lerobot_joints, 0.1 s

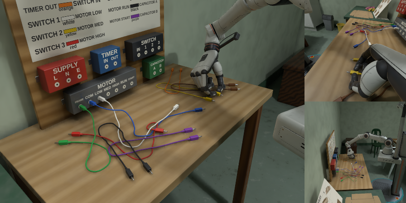R joints 8 74 52 -11 113 -145, 596 7 0, -47 -10 -88, -20 98 0, 0, tips 25 52 154, 26 79 157, 9 62 97, -14 57 86, -30 57 78. Torso joints 576. Base. Camera -145 654 497, 79 -37 -48, -44 -90 -4
{"j1.pos": 7.7, "j2.pos": 73.5, "j3.pos": 52.3, "j4.pos": -11.1, "j5.pos": 113.0, "j6.pos": -144.9, "grip.pos": 0, "thumb_x.pos": 25.0, "thumb_y.pos": 51.6, "thumb_z.pos": 154.4, "index_x.pos": 26.2, "index_y.pos": 79.4, "index_z.pos": 156.8, "middle_x.pos": 9.3, "middle_y.pos": 61.6, "middle_z.pos": 97.0, "ring_x.pos": -13.8, "ring_y.pos": 57.4, "ring_z.pos": 86.2, "little_x.pos": -29.9, "little_y.pos": 57.0, "little_z.pos": 77.9, "t1.pos": 576.1, "forward.pos": 0.0, "left.pos": 0.0, "turn_left.pos": 0.0}

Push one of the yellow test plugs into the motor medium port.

{"j1.pos": 7.7, "j2.pos": 72.1, "j3.pos": 53.3, "j4.pos": -11.4, "j5.pos": 113.7, "j6.pos": -144.9, "grip.pos": 0, "thumb_x.pos": 25.7, "thumb_y.pos": 61.2, "thumb_z.pos": 150.1, "index_x.pos": 27.9, "index_y.pos": 69.6, "index_z.pos": 151.4, "middle_x.pos": 9.3, "middle_y.pos": 61.6, "middle_z.pos": 93.0, "ring_x.pos": -13.7, "ring_y.pos": 58.5, "ring_z.pos": 82.2, "little_x.pos": -29.9, "little_y.pos": 58.0, "little_z.pos": 74.9, "t1.pos": 576.2, "forward.pos": 0.1, "left.pos": -0.1, "turn_left.pos": 0.0}
